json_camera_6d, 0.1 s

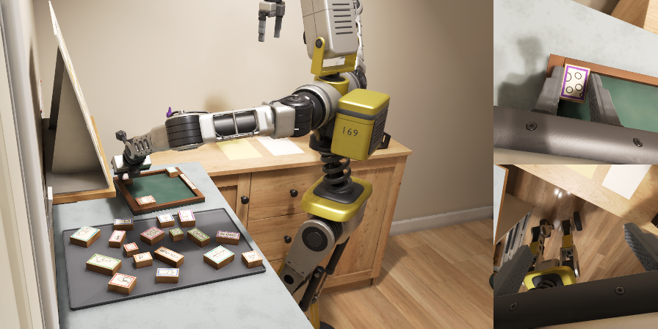R 83 -467 1739, -7 90 42, 50 -33 80, 110. L -393 34 1559, -38 40 84, 87 -15 47, 30. Base. Camera 756, 7 -90 -42
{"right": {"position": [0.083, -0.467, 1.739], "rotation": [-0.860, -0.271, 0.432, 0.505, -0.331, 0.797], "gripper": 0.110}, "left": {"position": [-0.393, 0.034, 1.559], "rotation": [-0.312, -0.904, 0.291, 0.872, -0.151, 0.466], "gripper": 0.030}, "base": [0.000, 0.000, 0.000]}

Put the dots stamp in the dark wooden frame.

{"right": {"position": [0.083, -0.467, 1.739], "rotation": [-0.860, -0.271, 0.432, 0.505, -0.331, 0.797], "gripper": 0.110}, "left": {"position": [-0.393, 0.034, 1.559], "rotation": [-0.312, -0.904, 0.291, 0.872, -0.151, 0.467], "gripper": 0.045}, "base": [0.000, 0.000, 0.000]}
